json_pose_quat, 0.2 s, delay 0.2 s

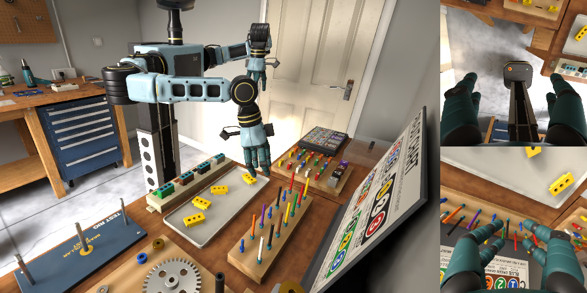R 587 -325 146, 28 7 -96, -23 97 1, 30, tips 19 -23 131, 19 23 131, -19 23 131, -19 -23 131. L 408 68 261, 0 0 -100, 0 -100 0, 112, tips 19 66 131, 19 -66 131, -19 -66 131, -19 66 131. Base. Camera 738 -850 482, -42 78 -46, 88 48 2
{"right": {"position": [0.587, -0.325, 0.146], "rotation": [0.146, -0.115, 0.982, 0.020], "gripper": 0.030, "thumb": [0.019, -0.023, 0.131], "index": [0.019, 0.023, 0.131], "middle": [-0.019, 0.023, 0.131], "ring": [-0.019, -0.023, 0.131]}, "left": {"position": [0.408, 0.068, 0.261], "rotation": [0.002, -1.000, 0.000, 0.001], "gripper": 0.112, "thumb": [0.019, 0.066, 0.131], "index": [0.019, -0.066, 0.131], "middle": [-0.019, -0.066, 0.131], "ring": [-0.019, 0.066, 0.131]}, "base": [0.000, 0.000, 0.000]}

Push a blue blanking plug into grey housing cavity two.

{"right": {"position": [0.671, -0.286, 0.136], "rotation": [0.206, 0.083, 0.975, -0.017], "middle": [-0.019, 0.022, 0.131]}, "left": {"position": [0.408, 0.069, 0.261], "rotation": [0.001, -1.000, 0.000, 0.001]}}
